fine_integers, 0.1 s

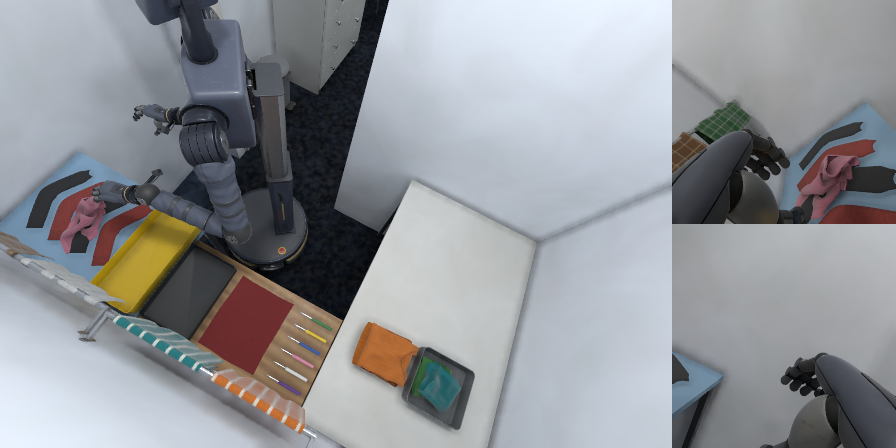R 414 -214 973, 59 -5 -81, 68 -51 53, 72, tips 15 3 124, 21 90 125, 4 90 125, -12 91 121, -28 92 108. L 488 143 1012, 49 -7 -87, -78 41 -47, 46, tips 15 -16 124, 21 -78 125, 4 -77 125, -13 -78 121, -28 -80 109. Base. Camera -109 755 2085, -17 -35 -92, -98 17 12
41372,-21386,97288,23497,13140,7284,7210,1525,296,12412,2115,9015,12508,397,8997,12509,-1236,9055,12125,-2801,9204,10825,48830,14287,101175,-14521,22921,-4575,4620,1507,-1640,12431,2095,-7771,12519,378,-7749,12486,-1258,-7783,12149,-2758,-8003,10941,0,0,0

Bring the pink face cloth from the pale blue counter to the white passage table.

41340,-21399,97290,23493,13137,7295,7265,1528,285,12410,2119,8997,12509,392,9018,12463,-1252,9142,12164,-2801,9200,10826,48810,14269,101192,-14520,22914,-4572,4610,1498,-1651,12431,2098,-7805,12516,374,-7792,12485,-1260,-7765,12146,-2752,-7988,10943,0,0,1263
